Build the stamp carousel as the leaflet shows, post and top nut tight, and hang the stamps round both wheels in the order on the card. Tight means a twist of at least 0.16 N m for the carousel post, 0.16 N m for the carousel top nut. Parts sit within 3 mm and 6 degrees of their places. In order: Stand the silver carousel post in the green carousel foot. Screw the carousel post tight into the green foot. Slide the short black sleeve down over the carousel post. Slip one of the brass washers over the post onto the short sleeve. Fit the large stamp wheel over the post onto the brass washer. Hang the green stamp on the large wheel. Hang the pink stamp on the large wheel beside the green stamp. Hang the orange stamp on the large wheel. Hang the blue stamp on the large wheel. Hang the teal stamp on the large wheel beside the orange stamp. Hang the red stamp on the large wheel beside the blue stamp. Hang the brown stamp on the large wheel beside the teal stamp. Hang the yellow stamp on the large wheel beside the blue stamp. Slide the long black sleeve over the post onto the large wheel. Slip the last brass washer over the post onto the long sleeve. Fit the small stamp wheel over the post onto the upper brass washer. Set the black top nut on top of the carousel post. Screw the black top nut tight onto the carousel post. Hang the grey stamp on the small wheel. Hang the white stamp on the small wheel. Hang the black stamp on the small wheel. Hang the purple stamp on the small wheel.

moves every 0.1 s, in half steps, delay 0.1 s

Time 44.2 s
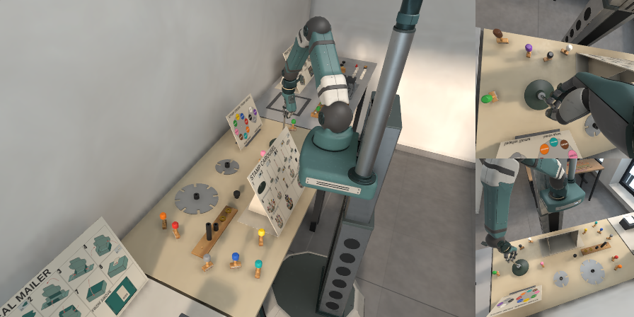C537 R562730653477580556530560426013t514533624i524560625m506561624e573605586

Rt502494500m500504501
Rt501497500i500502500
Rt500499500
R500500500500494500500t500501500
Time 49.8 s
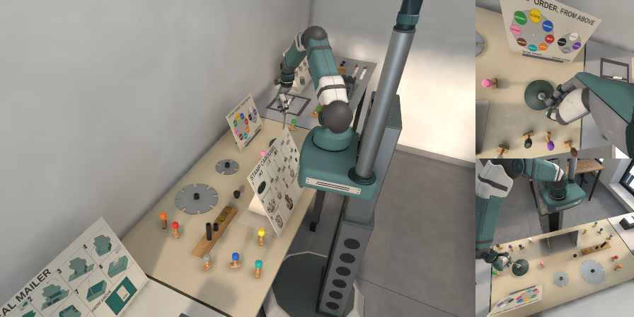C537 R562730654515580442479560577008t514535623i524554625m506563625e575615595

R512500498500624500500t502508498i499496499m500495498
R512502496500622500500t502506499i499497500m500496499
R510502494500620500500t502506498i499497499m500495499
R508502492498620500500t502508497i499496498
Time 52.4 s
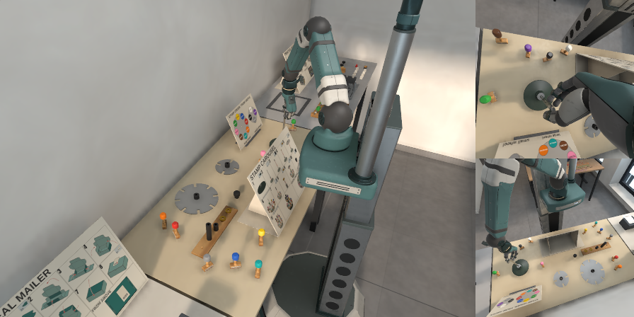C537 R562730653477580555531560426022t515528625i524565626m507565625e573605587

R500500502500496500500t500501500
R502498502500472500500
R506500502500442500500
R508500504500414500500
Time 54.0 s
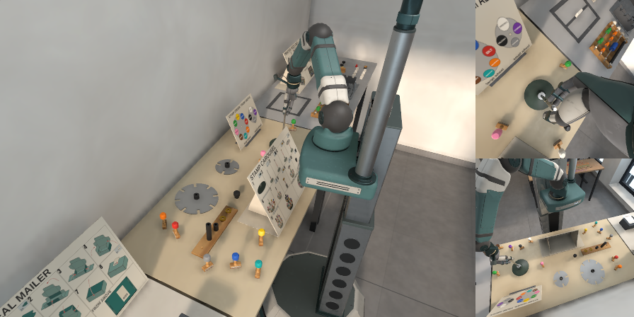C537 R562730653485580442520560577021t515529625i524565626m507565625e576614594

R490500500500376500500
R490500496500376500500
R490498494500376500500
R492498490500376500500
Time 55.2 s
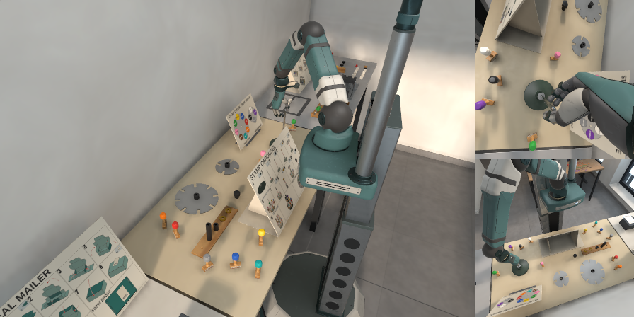C537 R561730653543580542443560445021t515529625i524565626m507565625e569608589

R510500496498390500500t500506500i500494500m500495500
R508500498500406500500t500501500i500494500m500499500
R506500498500428500500t500500499
R504500500500458500500t500507498i499497499m500497499
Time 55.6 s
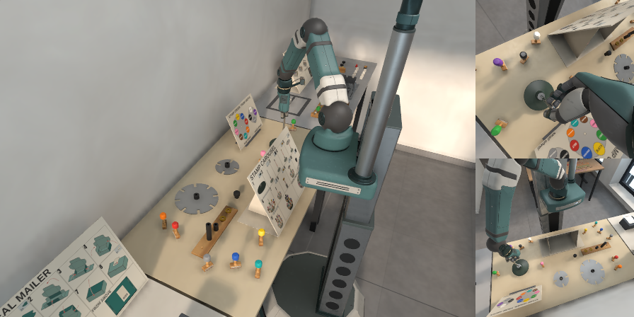C537 R562730653505580560493560421012t516532625i524558626m507561626e571605587

R502500500t500511497i499497498m500495498
Rt500511497i499497498
hold
hold
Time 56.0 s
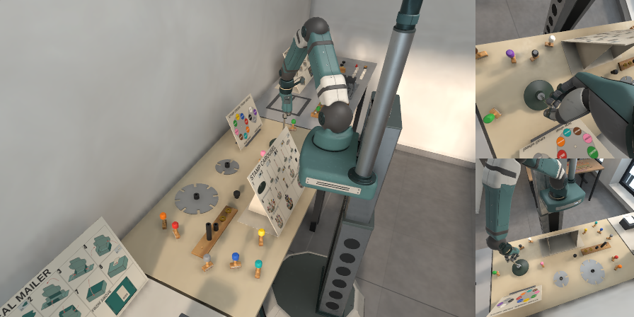C537 R562730653498580560503560420010t516534624i524557625m507561626e572605587

R500500500500506500500
R498500500502530500500
R494500500502560500500
R492500502502586500500t500511497i499496499
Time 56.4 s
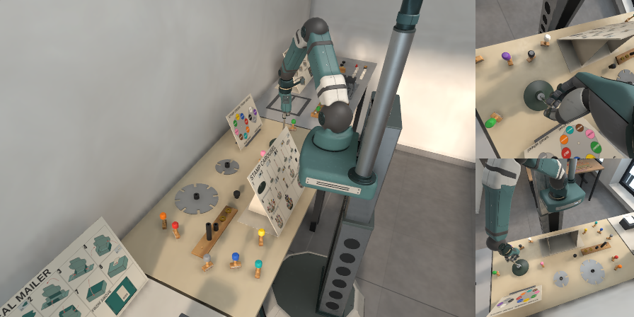C537 R562730653510580559487560421010t516534624i524557625m507561626e571606587

R492502504502602500500t500512496m499493497
R492500506502612500500t500513496i499496498
R494500508502616500500
R494500506502618500500
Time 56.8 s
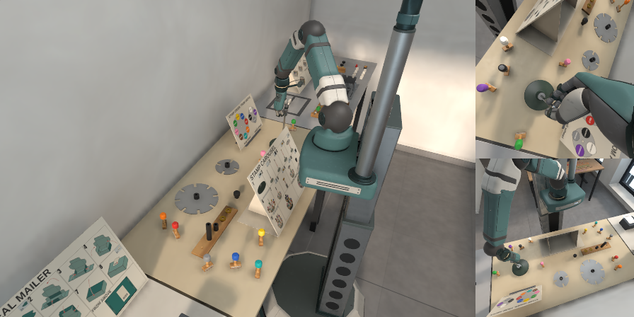C537 R562730653548580536436560452006t514537624i524557625m506558624e569610590

R494500508502620500500
R496500508500620500500
R498500510500622500500
R500500510502622500500
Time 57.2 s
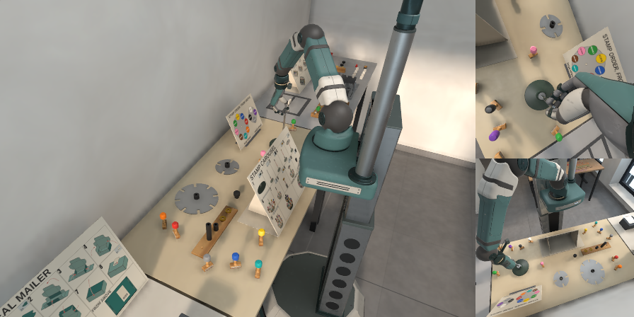C537 R562730653559580487422560516005t513537623i524556625m506558624e570614593

R504500510502624500500
R506500508502624500500
R508502508500626500500
R508500506500626500500
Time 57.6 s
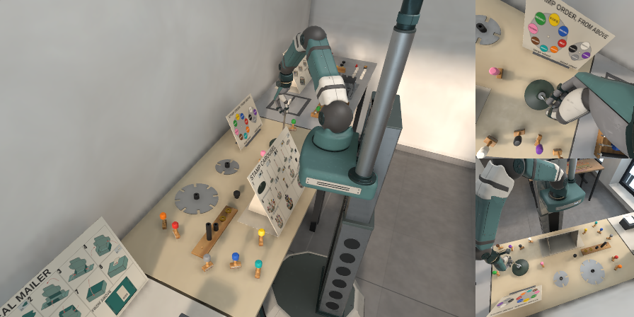C537 R562730653528580447463560571005t513537623i524556625m506558624e574615595

R510500504500624500500
R510500502500624500500
R510500500500624500500
R510500498500622500500
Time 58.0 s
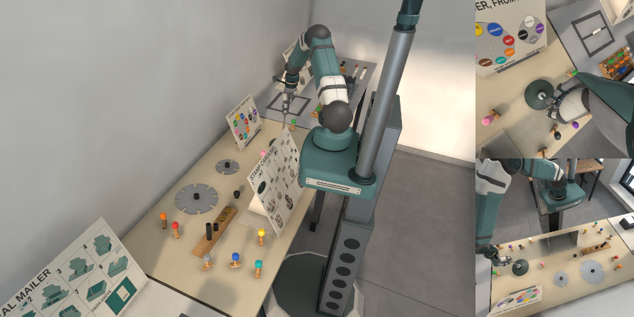C537 R561730653477580445531560574004t513538623i524556625m506558624e577613594

R510500496500618500500
R508500494500616500500
R508500492498616500500
R506500490498616500500
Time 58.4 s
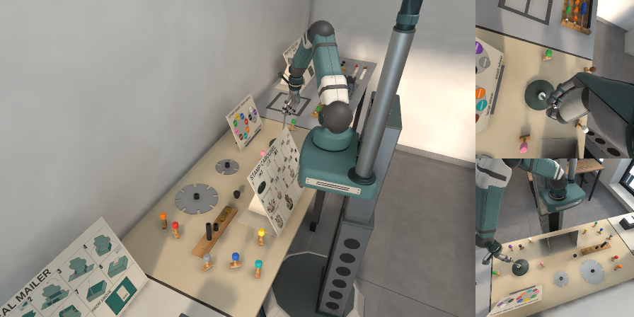C537 R561730653443580480575560527004t513538623i524556625m506557624e578608590

R504502488498614500500
R502500488500612500500
R500500488498610500500
R498500488498610500500
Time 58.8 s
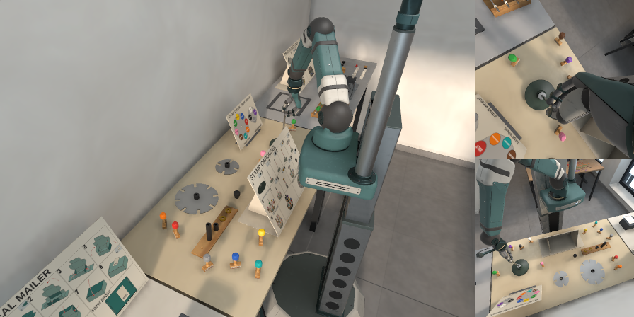C537 R561730654446580527572560465004t513538623i524556625m506557624e577605588

R496500488498606500500
R496500490500590500500
R498500492500570500500
R498500494498540500500
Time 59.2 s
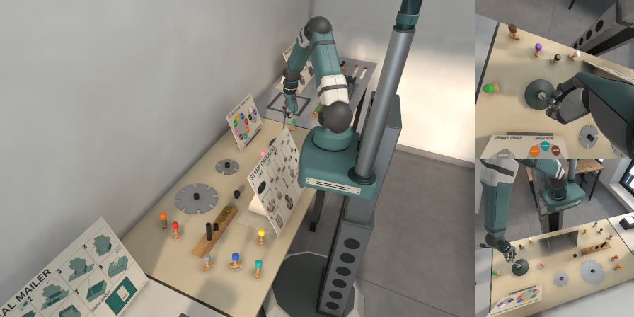C537 R562730654473580554536561429004t513538623i524556624m506557624e574605587

R500500494498516500500
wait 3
Rt503505499i499499500m501500500
Rt502497500i500504500m501504501
Rt502492501i500508501m501507502
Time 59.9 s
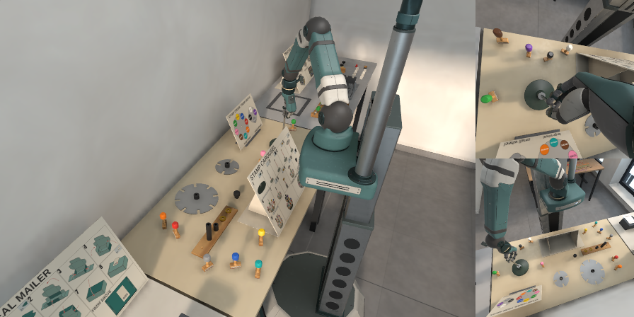C537 R562730654477580555531560426005t513537623i524557625m506558624e573605587

Rt502492501i500508501m500507502
Rt501494501i499506501m500505501
Rt501497500i500502500m500502500
Rt500499500
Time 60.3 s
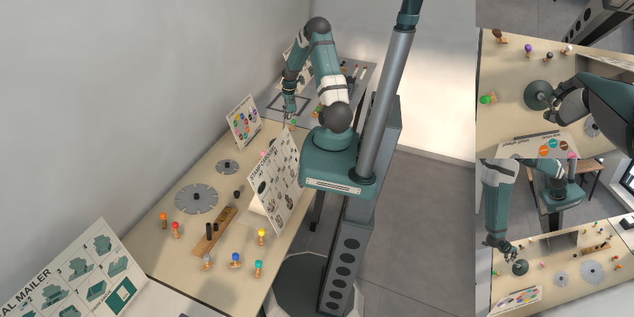C537 R562730653477580555531560426022t515528625i524566626m506565626e573605587

R500500500500496500500t500501500i500499500
R502500502500470500500
R506500504500442500500
R508500504500416500500
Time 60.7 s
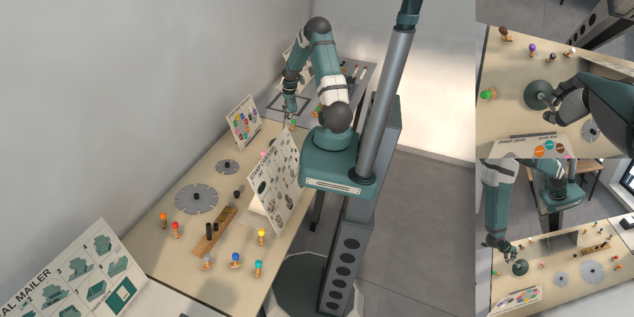C537 R562730653466580549545560434021t515529625i524565626m506565625e574605587

R506500506500400500500
R504500508500392500500
R504500510502390500500
R502500508502390500500
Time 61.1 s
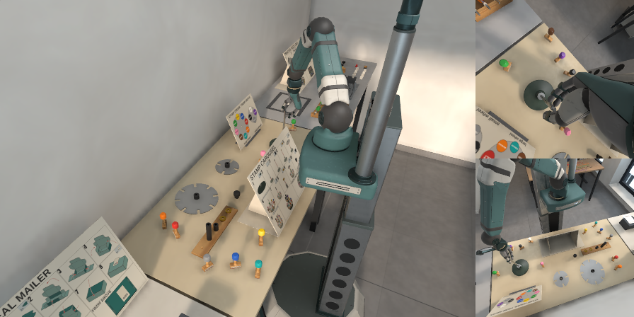C537 R562730653442580514578560481021t515529625i524565626m506565625e577606589

R500500508500388500500
R496500510500386500500
R494500510500384500500
R494500508500382500500
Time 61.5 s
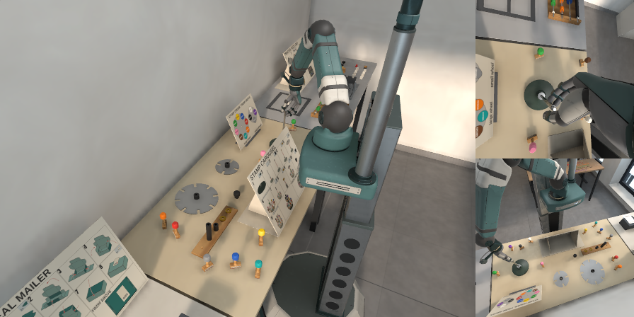C537 R562730654449580467567560543021t515529625i524565626m506565625e578610592

R492500506500382500500
R490500504500380500500
R490500502502378500500
R490500500500376500500
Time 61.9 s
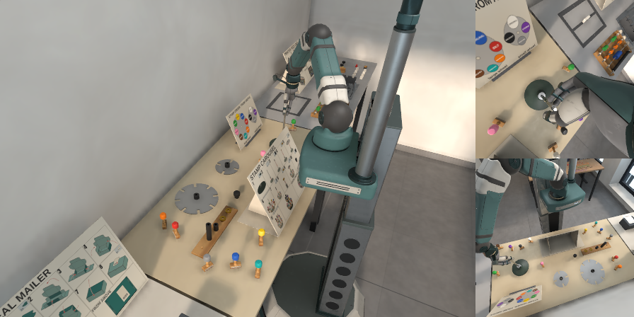C537 R561731653491580440512560579021t515529625i524565626m506565625e576614594

R490500498500376500500
R490500496500376500500
R492500494500376500500
R492500492500376500500
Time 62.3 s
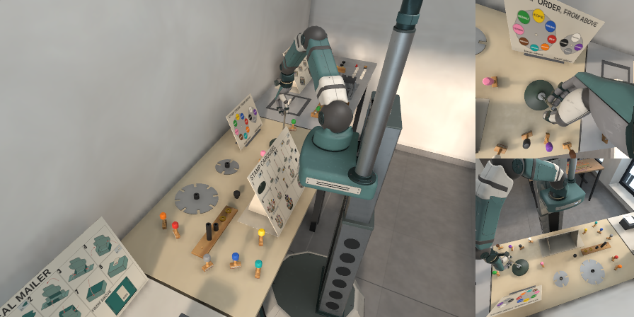C537 R561731653540580455447560560021t515529625i524565626m506565625e572616595

R494498490500376500500
R496498490500376500500
R500500488500378500500
R502500490500380500500
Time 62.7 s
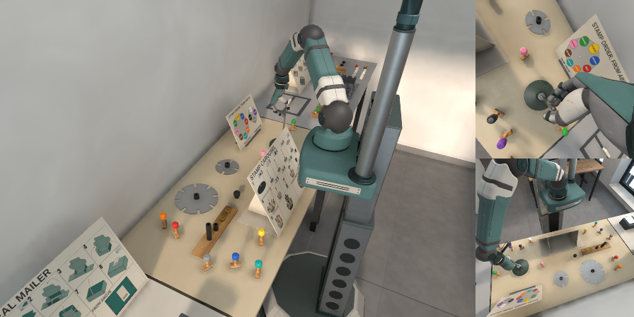C537 R561731653560580502420560498021t515529625i524565626m506565625e569613592

R504500490500380500500
R504500490498382500500
R506500492500384500500t500506500i500494500m500495500
R508500494500386500500
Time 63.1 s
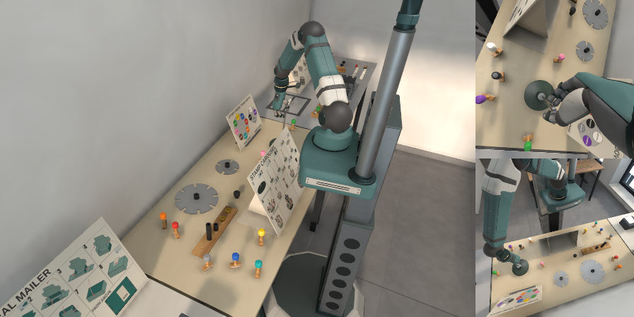C537 R561731653539580546449560439019t515530625i524563626m506564625e569608589

R510498498500390500500t500505500i500493500m500495500
R508500498498406500500t500500499i500493500m500499500
R506500498500428500500i500493499
R504500500500458500500t499505499i499497499m500497499
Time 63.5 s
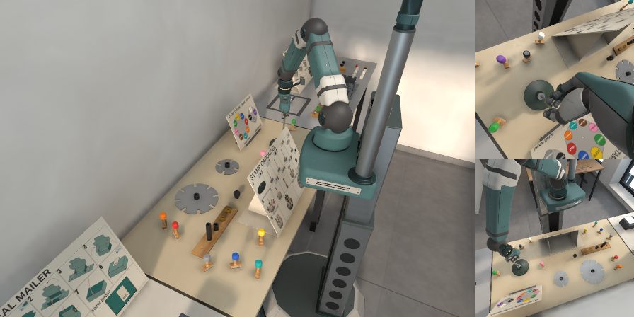C537 R562731653502580560497560420012t516532624i524556626m506561626e571606587

Rt500510498i499497498m500496498
Rt500511498i499497498m500495498
Ri499496498
hold
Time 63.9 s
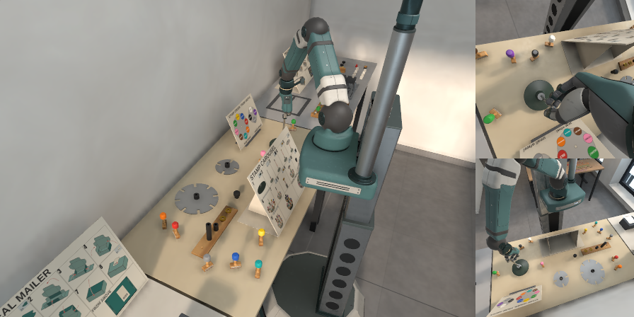C537 R562730653498580560503560420009t516534624i524556625m506562626e572606587

R500500498500504500500
R498500500500530500500
R494500500502560500500
R492500502502588500500t500511497i499496499m500493498
R492502504502604500500t501512496i499495498m500492497
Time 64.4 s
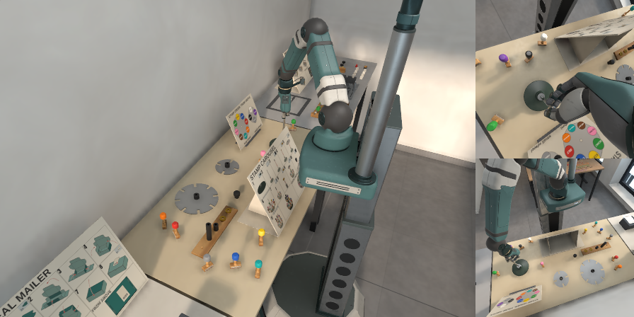C537 R562730653515580558481560422009t515534625i524556625m506561626e570607588

R492500504502612500500
R492502506502614500500
R494500508502618500500
R496500508500620500500
